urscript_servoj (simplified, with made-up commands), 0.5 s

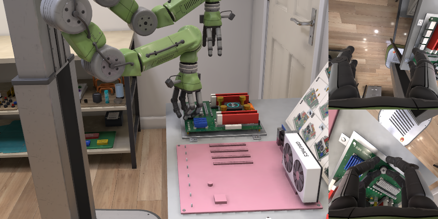R joints -40 -14 32 80 134 128 40, 336 14 35, -6 -6 -100, -70 72 0, 12, tips 18 -14 146, 18 13 147, -18 13 146, -18 -13 146. L joints 24 -8 43 83 75 -165 149, 435 356 168, 0 0 -100, 13 -99 0, 126, tips 18 74 147, 18 -74 147, -18 -74 147, -18 74 147. Torso joints 792. Base. Camera 368 -1186 588, -8 91 -41, 100 7 -4
right: servoj([-0.6959, -0.2492, 0.5583, 1.3999, 2.3325, 2.2425, 0.6909])
right: rq_move(231)
right: set_thumb([0.018, -0.014, 0.146])
right: set_index([0.018, 0.013, 0.147])
right: set_middle([-0.018, 0.013, 0.146])
right: set_ring([-0.018, -0.013, 0.146])
left: servoj([0.4199, -0.1427, 0.7543, 1.4510, 1.3143, -2.8806, 2.5979])
left: rq_move(0)
left: set_thumb([0.018, 0.074, 0.147])
left: set_index([0.018, -0.074, 0.147])
left: set_middle([-0.018, -0.074, 0.147])
left: set_ring([-0.018, 0.074, 0.147])
set_torso([0.792])
set_base([0.000, 0.000, 0.0000])

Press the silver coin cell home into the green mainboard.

right: servoj([-0.6960, -0.2636, 0.5914, 1.4100, 2.3005, 2.2911, 0.6593])
right: rq_move(224)
right: set_thumb([0.018, -0.016, 0.147])
right: set_index([0.018, 0.015, 0.147])
right: set_middle([-0.018, 0.015, 0.147])
right: set_ring([-0.018, -0.016, 0.146])
